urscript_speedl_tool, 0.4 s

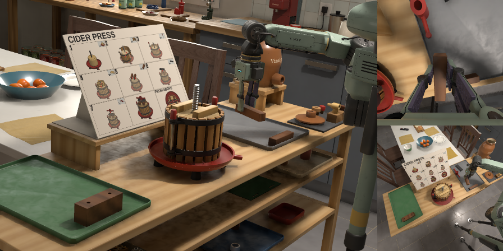R 230 540 1903, -1 100 0, 81 0 58, 27. Base. Camera 657, 2 31 95, 100 -8 0

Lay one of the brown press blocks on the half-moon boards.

speedl(in_tool([-0.060, -0.198, -0.163, 0.00, 0.00, -0.24]), a=5)
rq_move(254)
set_base([0.000, 0.000, 0.000])
